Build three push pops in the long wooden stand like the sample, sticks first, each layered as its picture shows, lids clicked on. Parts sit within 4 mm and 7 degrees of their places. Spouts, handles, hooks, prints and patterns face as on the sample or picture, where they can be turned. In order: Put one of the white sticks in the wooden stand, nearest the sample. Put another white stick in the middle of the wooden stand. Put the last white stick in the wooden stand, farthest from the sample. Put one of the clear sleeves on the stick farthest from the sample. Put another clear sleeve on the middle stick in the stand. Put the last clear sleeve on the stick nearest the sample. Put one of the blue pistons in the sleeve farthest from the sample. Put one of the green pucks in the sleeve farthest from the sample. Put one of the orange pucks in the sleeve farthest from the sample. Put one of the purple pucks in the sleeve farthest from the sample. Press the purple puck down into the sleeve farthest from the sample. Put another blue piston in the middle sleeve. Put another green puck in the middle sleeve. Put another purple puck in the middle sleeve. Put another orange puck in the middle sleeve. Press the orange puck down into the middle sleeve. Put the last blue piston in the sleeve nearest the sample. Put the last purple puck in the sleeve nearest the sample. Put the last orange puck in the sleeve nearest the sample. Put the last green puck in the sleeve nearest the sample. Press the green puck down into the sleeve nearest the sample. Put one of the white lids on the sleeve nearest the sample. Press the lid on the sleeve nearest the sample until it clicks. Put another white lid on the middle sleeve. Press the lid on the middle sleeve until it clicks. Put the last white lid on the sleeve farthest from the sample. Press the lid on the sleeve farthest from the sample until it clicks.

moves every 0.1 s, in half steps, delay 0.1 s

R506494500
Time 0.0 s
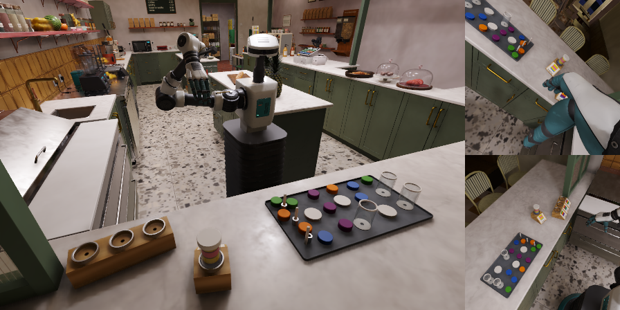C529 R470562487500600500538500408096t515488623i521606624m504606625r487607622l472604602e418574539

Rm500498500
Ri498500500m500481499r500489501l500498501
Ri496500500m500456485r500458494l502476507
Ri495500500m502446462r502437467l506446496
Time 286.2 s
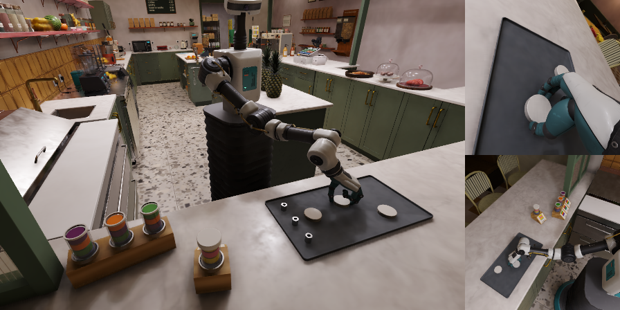C529 R598639417500600500599500487050t515512624i524578625m506578625r490540563l479539556e529587482

R461456492500514500500r500500497l500500498
R436454484500524500500
R416458480500530500500r500501497l500501498
R405460477500532500500
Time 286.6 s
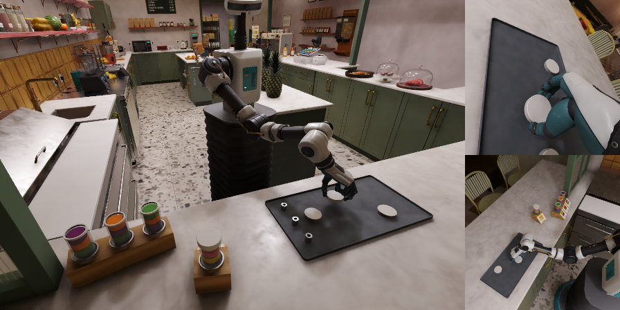C529 R588631414500600500597500474050t515512624i524577625m506577625r490540559l479540554e525593485

R402464477500534500500
R401466475501536502500t502523496r499501499l500501499
R401466475501536502500
R400468474500534500500
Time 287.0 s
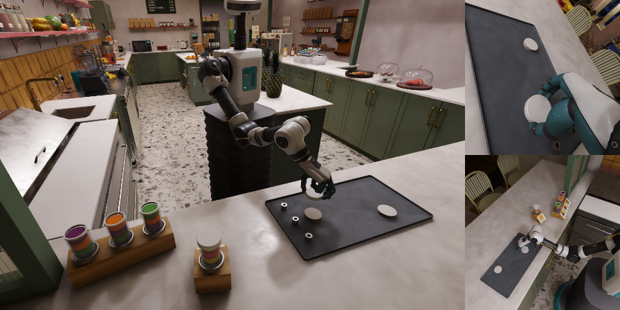C529 R566624408500600500587500450050t515512624i524577625m506577625r490541557l478541552e515603486

R402470474500534500500r500501499l500501499
R401470475501534502500
R401470475501536502500
R401470475500536500500
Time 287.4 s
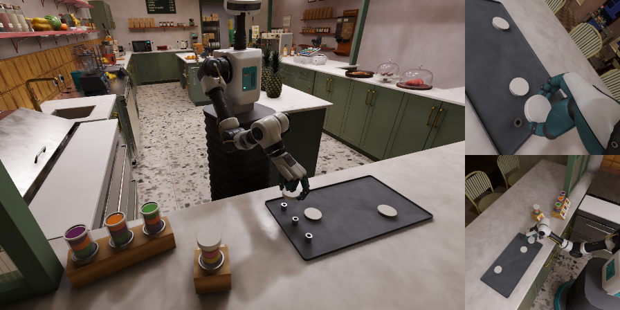C529 R545618402500600500571500429050t515512624i524577625m506577625r490542556l478542551e502607483

R401472475498534501500
R401472475500534503500
R401474475501534502500
R401472475500534500500
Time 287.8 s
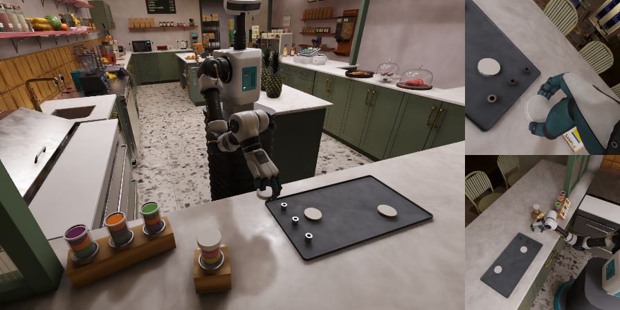C529 R523612396500600500550500413050t515512624i524577625m506577625r490542556l478542551e486608478

R400474474500534500500
R401474475500534500500
R401474475500534503500
R399474476500534503500
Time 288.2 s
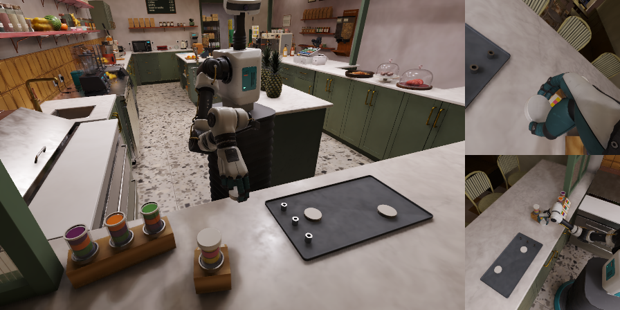C529 R501608390500600500526500403050t515512624i524577625m506577625r490542556l478542551e467605473

R401476475500532500500
R398476475500532500500
R398476475500532500500
R398478475498532501500
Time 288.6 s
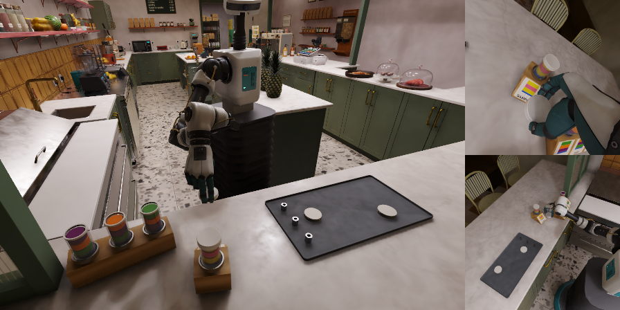C529 R482604385500600501505501400050t515512624i524577625m506577625r490542556l478542551e449597471

R400478474498530501500
R402480474500528500500
R401482475500526500500
R405486477498522501500
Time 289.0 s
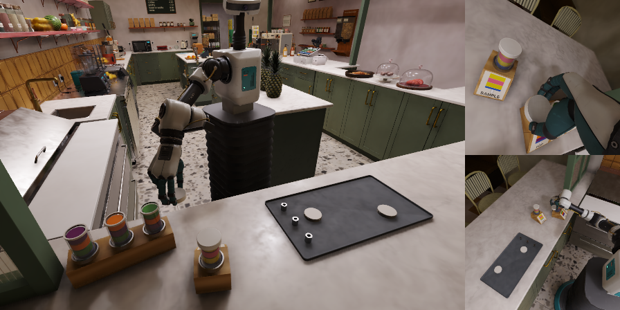C529 R460600379500600501482501402050t515512624i524577625m506577625r490542556l478542551e434586470

R423492482498516501500
R447496488498510501500
R473496494
hold
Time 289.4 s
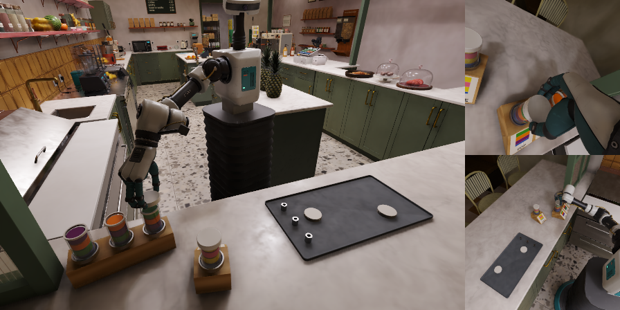C529 R442599375500600500470500405050t515512624i524577625m506577625r490542556l478542551e426578471

hold
R503498503500500500500
hold
R500498503
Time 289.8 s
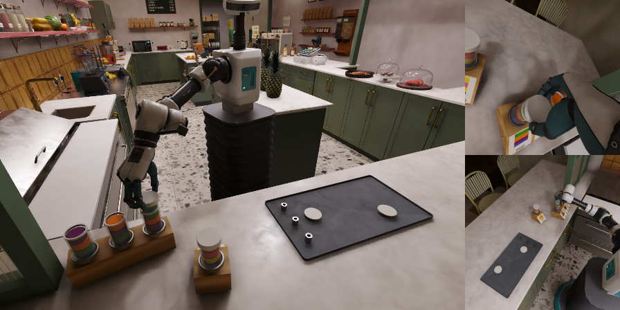C529 R442599374500600500470500405050t515512624i524577625m506577625r490542556l478542551e426578471

R500508500
R500520497
R502522499
R503518500
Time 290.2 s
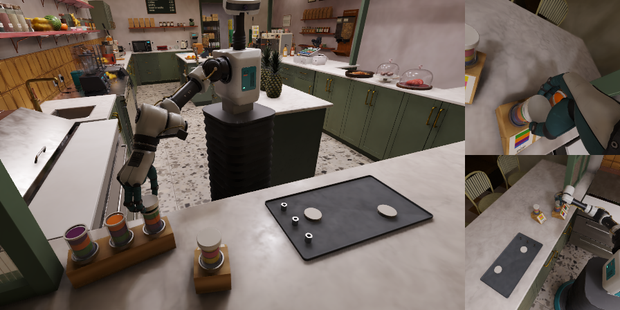C529 R441602374500600500470500405050t515512624i524577625m506577625r490542556l478542551e427579472

R503514503
R503512503
R501506502
hold
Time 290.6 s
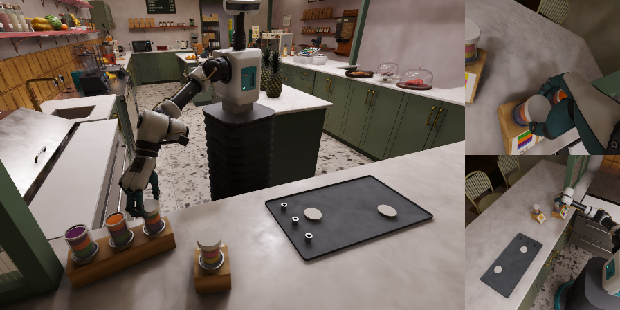C529 R441606374500600500470500405050t515512624i524577625m506577625r490542556l478542551e427581472

hold
Rt501512499i499494499m500495499
Rt499500500i500499500m500499500
R501500504t500498500i500502500m500502500
Rt500496500i500504500m500504500
Rt500492500i500512500m500511500r500499502l500499501
